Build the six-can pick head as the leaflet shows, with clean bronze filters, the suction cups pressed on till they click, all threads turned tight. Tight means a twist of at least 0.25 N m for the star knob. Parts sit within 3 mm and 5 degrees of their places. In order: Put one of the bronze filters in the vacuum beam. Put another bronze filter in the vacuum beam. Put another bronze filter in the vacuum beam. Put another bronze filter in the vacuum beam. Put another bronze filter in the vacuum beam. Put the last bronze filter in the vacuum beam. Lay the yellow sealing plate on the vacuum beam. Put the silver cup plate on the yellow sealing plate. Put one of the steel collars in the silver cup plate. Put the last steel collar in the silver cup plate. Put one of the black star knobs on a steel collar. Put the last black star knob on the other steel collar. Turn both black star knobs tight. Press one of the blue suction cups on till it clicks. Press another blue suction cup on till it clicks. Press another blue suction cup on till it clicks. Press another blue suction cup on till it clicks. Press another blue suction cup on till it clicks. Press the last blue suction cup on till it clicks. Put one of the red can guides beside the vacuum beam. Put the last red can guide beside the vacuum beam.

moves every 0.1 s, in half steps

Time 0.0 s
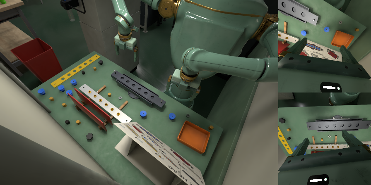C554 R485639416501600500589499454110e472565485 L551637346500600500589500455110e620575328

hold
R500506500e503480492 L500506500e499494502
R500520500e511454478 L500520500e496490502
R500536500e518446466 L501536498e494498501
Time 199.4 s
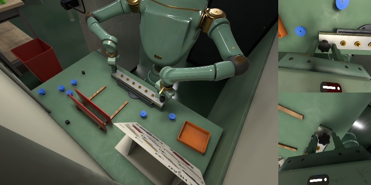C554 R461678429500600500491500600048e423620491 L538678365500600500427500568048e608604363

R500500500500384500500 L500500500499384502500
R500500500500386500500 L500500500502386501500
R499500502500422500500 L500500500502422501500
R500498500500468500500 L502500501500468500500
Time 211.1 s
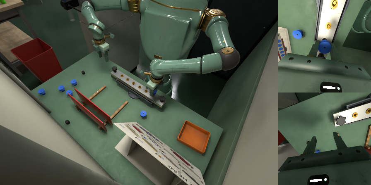C554 R444660436500600500575500434056e419603504 L526676376499600500563500578036e592594362

L502510501
L502512501
L502512501
L500510500
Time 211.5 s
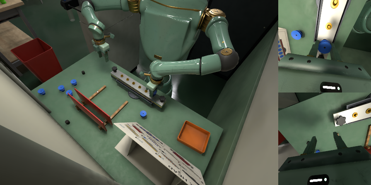C554 R444660436500600500575500434056e419603504 L526678376499600500563501578036e592595362

L500514500
L502520501
L502524501
L500500500500500500500
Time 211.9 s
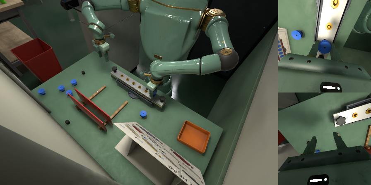C554 R444660436500600500575500434056e419603504 L526678376499600499563501578036e591596362

hold
hold
hold
hold
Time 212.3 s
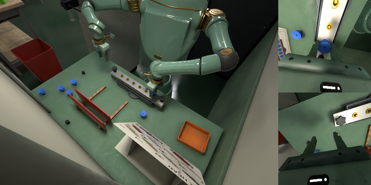C554 R444660436500600500575500434056e419603504 L526678376499600499563501578036e591595362

hold
L502498501501500498500
L502496501
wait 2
L501496503501500498520
hold
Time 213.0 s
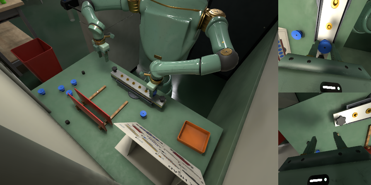C554 R444660436500600500575500434056e419603504 L525678376499600499562501578053e591595362

hold
hold
L500496500
L500482500
L500462500
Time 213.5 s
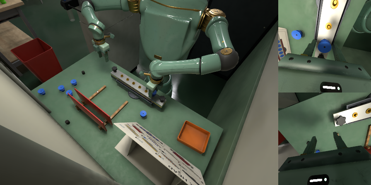C554 R444660436500600500575500434056e419603504 L525676376500600500562500578056e591594362

L499442497
L498434492
L488440477
L476454457
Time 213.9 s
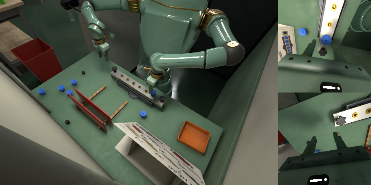C554 R444660436500600500575500434056e419603504 L524664373500600500562500578056e592587363

L463474436
L454490422
L456512423
L461532430500500500500
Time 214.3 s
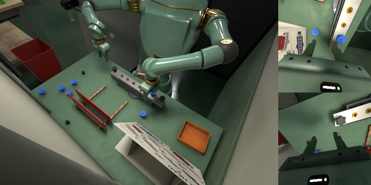C554 R444660436500600500575500434056e419603504 L516661358500600501562499578056e585587364

L470560447
L477582462
L487592479
L494590490
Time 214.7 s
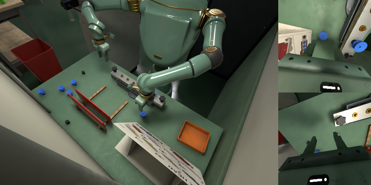C554 R444660436500600500575500434056e419603504 L511676350501600501562499578056e577597366

L499572497
L500550500
L500526500
hold
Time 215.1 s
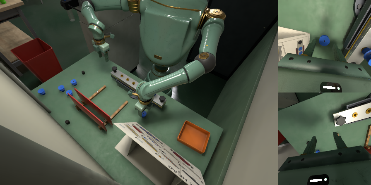C554 R444660436500600500575500434056e419603504 L510687349500600501562499578056e574605368

hold
hold
L502512501
L502526501
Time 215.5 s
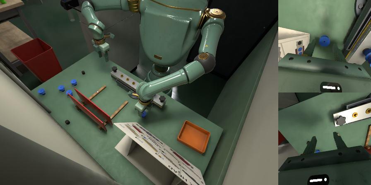C554 R444660436500600500575500434056e419603504 L510689349500600500562500578056e574605368

L502540501
L500542500
L501538498
L501526498
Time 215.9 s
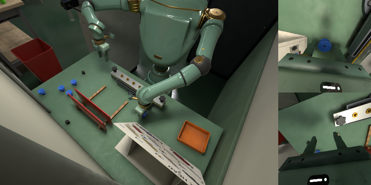C554 R444660436500600500575500434056e419603504 L511698349501600500562499578056e572611369

hold
L500502500
hold
L501500503
hold
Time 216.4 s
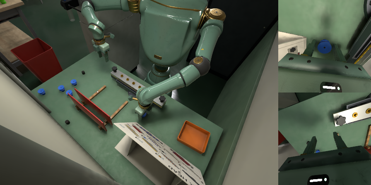C554 R444660436500600500575500434056e419603504 L511699349500600500563500578056e572612370

hold
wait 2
L500498500500500500460
L500498500500500500460
L500498500500500500460
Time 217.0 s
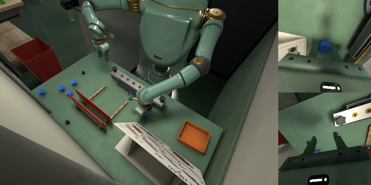C554 R444660436500600500575500434056e419603504 L511698349500600500563500578036e572612370

L502500501500500500490
L502488501500500500490
L502470501500500500490
L500442500
L502418501
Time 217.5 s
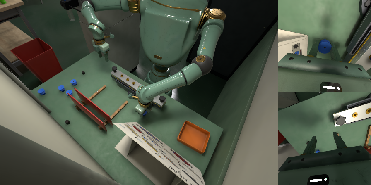C554 R444660436500600500575500434056e419603504 L511692349500600500563500578036e574608368

L502400501
L502394501
L502404508
L506422522
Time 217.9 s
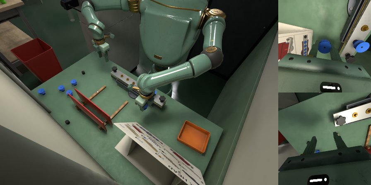C554 R444660436500600500575500434056e419603504 L511672350500600500563500578036e578594366

L511446545
L516466571500500500500
L521482594
L523496607
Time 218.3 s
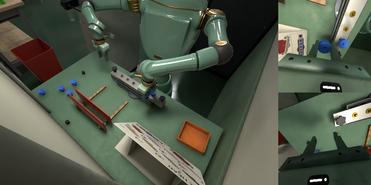C554 R444660436500600500575500434056e419603504 L514664363500600499562501578036e583588364

L523510602
L519524589
L515534563
L508538534
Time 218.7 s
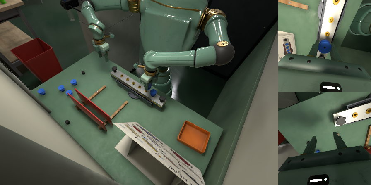C554 R444660436500600500575500434056e419603504 L517667380500600499562501578036e584589364

L504528514
L500514504
hold
hold
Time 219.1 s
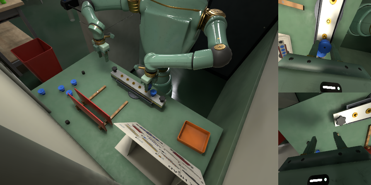C554 R444660436500600500575500434056e419603504 L518672383500600500562500578036e583592364

hold
L500500500
L496504503
L494506503
L492506502
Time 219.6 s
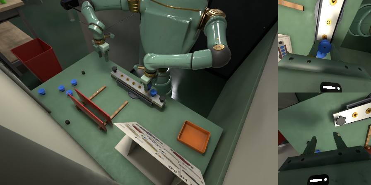C554 R444660436500600500575500434056e419603504 L517673383500600500562500578036e582592364

L494506503
L494508503
L494508503
L496510503
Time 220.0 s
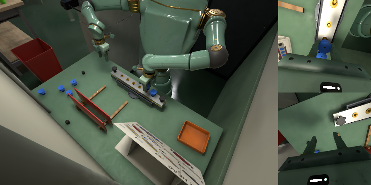C554 R444660436500600500575500434056e419603504 L516674383500600500562500578036e580593365

L499510502
L499510502
L500510500
L502510501
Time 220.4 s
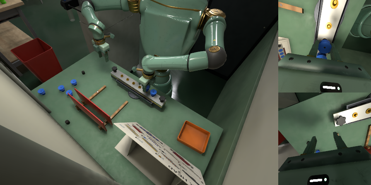C554 R444660436500600500575500434056e419603504 L515676384500600500562500578036e580595365

L502510501
L502512501
L500512500
L500516500
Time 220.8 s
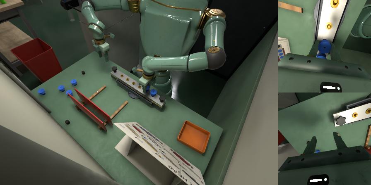C554 R444659436500600500575500434056e419603504 L515678384500600500562500578036e580596365

L500520500
L502524501
L500500500
hold
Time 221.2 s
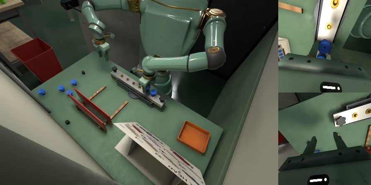C554 R444660436500600500575500434056e419603504 L515678384500600500563500578036e580596365

hold
hold
hold
L500500500
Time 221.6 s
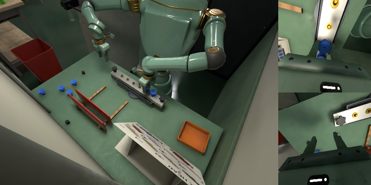C554 R444660436500600500575500434056e419603504 L515678384500600500562500578036e580596365

hold
L502498501
L502496501
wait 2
L502496501500500500520
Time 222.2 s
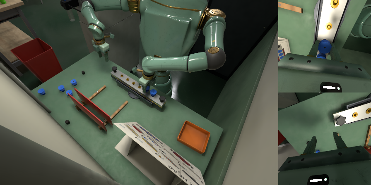C554 R444660436500600500575500434056e419603504 L515678384500600500562500578036e580596365

hold
hold
hold
R499500502 L500496500
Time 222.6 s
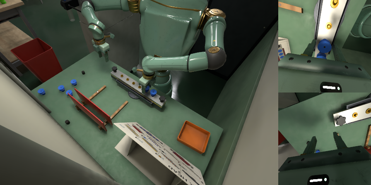C554 R444660436500600500575500434056e419603504 L515677384500600500562500578056e580595365

R487500507 L500482500
R473500512 L502466501
R460498519 L505458498
R451498523 L512456495
